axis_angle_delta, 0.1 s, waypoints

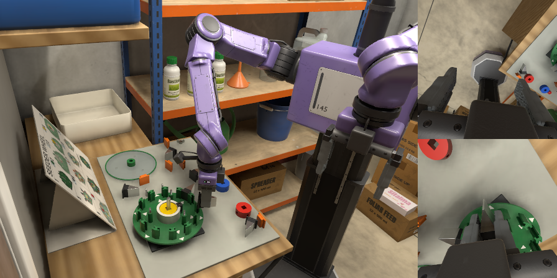R 471 -228 119, -1 0 -100, 83 56 -1, 24. L 526 125 422, 0 0 -100, 0 -100 0, 94. Base. Camera 1067 184 770, -70 -49 -52, -61 79 7

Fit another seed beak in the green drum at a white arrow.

right position: 0.4 0.0 -0.7; rotation: 0.17 -0.30 0.94 2.0; gripper: 0.0
left position: -0.1 0.0 0.0
base: 0.1 0.0 0.0
